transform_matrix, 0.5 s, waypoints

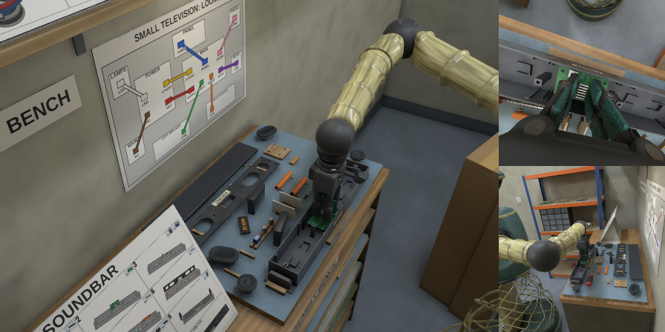R 601 -150 68, 0 -1 -100, 36 93 0, 24. Base. Camera 631 727 897, 15 -77 -62, -98 -18 -1
matrix: -0.934 0.357 0.003 0.601 0.357 0.934 -0.006 -0.150 -0.005 -0.005 -1.000 0.068; gripper: 0.024
base: 0.000 0.000 0.000

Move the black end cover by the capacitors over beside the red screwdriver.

matrix: -0.908 0.420 0.002 0.607 0.420 0.908 -0.005 -0.147 -0.004 -0.004 -1.000 0.103
